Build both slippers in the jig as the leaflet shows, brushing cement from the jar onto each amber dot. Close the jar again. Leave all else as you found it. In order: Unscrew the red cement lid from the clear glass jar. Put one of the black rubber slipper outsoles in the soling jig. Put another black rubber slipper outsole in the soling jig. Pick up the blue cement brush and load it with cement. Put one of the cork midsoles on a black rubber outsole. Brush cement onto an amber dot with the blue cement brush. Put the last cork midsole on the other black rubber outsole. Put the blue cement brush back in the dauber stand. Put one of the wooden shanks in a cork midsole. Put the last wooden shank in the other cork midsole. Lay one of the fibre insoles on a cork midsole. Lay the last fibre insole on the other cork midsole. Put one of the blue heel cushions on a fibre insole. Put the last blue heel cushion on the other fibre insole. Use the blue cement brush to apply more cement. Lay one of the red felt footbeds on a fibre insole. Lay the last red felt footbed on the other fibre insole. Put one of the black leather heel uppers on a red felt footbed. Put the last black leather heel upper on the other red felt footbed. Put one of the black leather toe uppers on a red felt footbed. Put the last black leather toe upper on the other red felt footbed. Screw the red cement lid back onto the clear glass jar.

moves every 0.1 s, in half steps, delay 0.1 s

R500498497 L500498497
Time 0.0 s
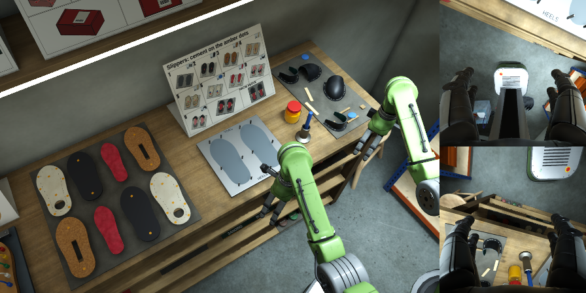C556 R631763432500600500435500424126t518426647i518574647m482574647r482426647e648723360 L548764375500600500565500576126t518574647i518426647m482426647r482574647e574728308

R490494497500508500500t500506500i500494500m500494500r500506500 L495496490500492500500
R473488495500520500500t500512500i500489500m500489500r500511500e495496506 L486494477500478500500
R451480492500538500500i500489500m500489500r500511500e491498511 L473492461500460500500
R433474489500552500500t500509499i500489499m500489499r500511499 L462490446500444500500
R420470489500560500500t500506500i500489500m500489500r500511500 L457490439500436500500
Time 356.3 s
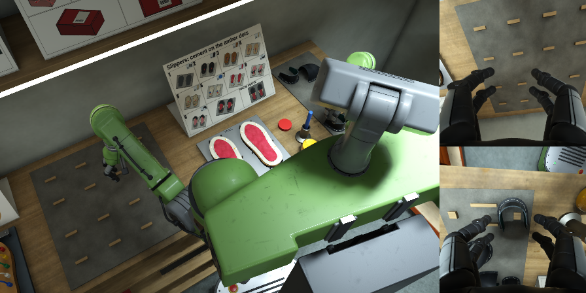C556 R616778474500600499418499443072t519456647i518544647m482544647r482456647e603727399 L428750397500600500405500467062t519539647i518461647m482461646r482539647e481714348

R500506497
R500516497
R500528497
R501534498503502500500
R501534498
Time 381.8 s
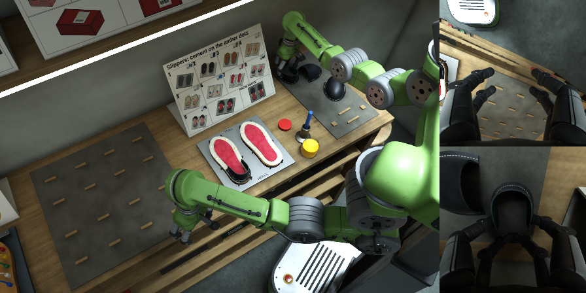C556 R572789543500600500420500440055t518464646i518535647m482506647r482493647e608717475 L480750350500600500440500420062t519539647i518461647m482461646r482539647e552713339

Rt500516497i500479495m500479489r500522489
Rt500515497
R501492498i500479495m500479489
R501484498r500521489
R501476498
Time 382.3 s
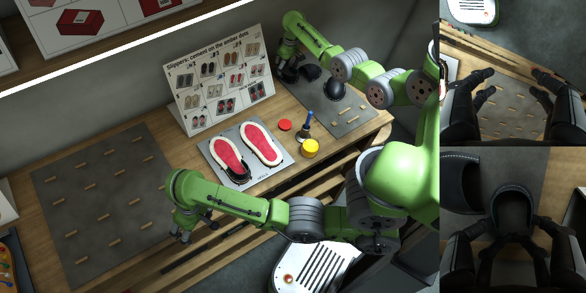C556 R572787543500600500420500440053t519466646i518534646m482505647r482495647e608717475 L480750350500600500440500420062t519539647i518461647m482461646r482539647e552713339

R501472496
R501476496
R503482497
R501488498
hold
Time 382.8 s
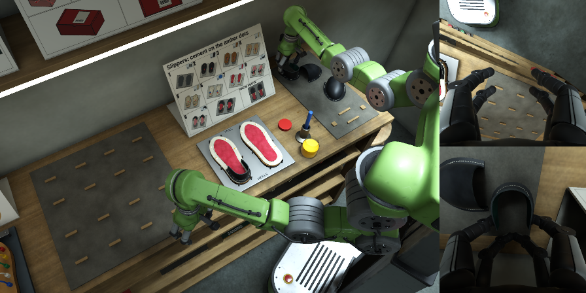C556 R572782543500600500420500440053t519466646i518534646m482505647r482495647e608716474 L480750350500600500440500420062t519539647i518461647m482461646r482539647e552713339

hold
hold
R501488498
R501478498
R501466498
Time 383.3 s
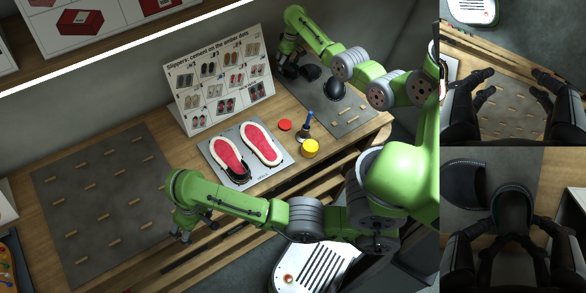C556 R571780543500600500420500440053t519466646i518534646m482505647r482495647e608715474 L480750350500600500440500420062t519539647i518461647m482461646r482539647e552713339

R501458493
R495450478
R491450458
R484454433e501514456
R478464410497502500500e499524443
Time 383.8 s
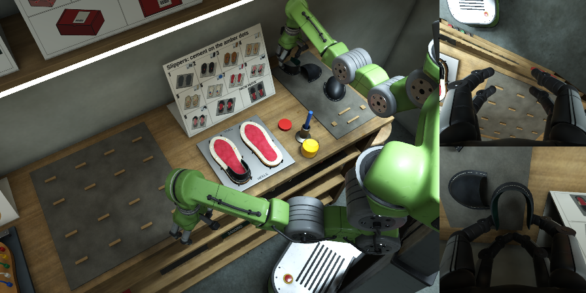C556 R569769535500600501420500440052t519466646i518534646m482505647r482495647e608715468 L480750350500600500440500420062t519539647i518461647m482461646r482539647e552713339

R472474397497504500500
R472482394
R472488394498502499500
R472490394498504499500
R472494394
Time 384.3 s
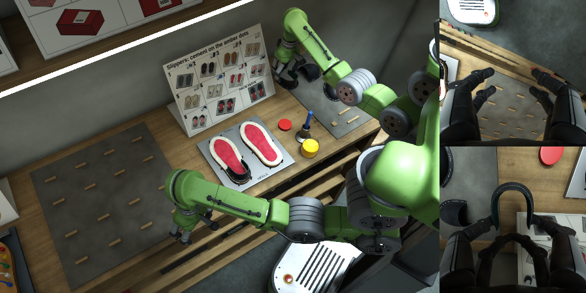C556 R562764508500600502418501443052t519466646i518534646m482505647r482495647e610720450 L480750350500600500440500420062t519539647i518461647m482461646r482539647e552713339

R472496394496502499500
R472498394496502499500
R472500394497504500500
R472502394
R472504394497502500500
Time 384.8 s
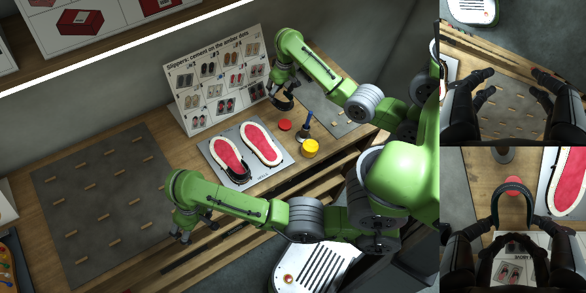C556 R554763481500600501417500445052t519466646i518534646m482505647r482495647e614721434 L480750350500600500440500420062t519539647i518461647m482461646r482539647e552713339

R472508394497502500500
R472512394497504500500
R471514396
R472518397497502500500
R474528398497504500500e501514472
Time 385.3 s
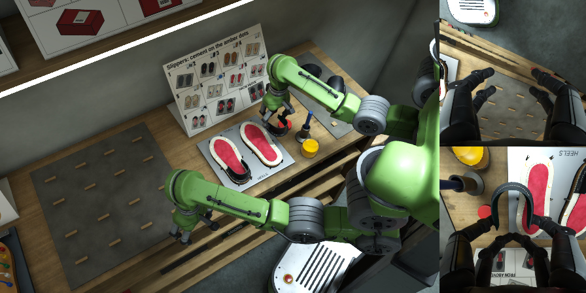C556 R547766456500600501415500447052t519466646i518534646m482505647r482495647e616721426 L480750349500600500440500420062t519539647i518461647m482461646r482539647e552713339

R478536410e500520476
R485542437
R493540468
R499530489
R501520498
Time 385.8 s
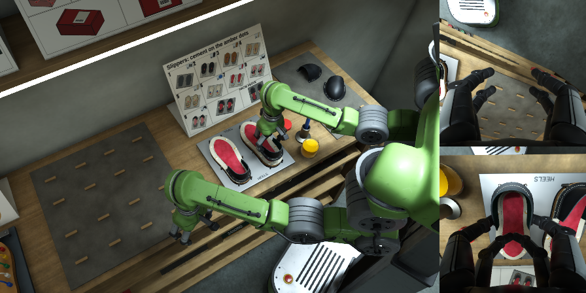C556 R543776439500600500415500448052t519466646i518534646m482505647r482495647e617726420 L480750349500600500440500420062t519539647i518461647m482461646r482539647e552714339

R502510501i499479496
R503506500
Ri499479496
R503500500i499479496
Ri499479495
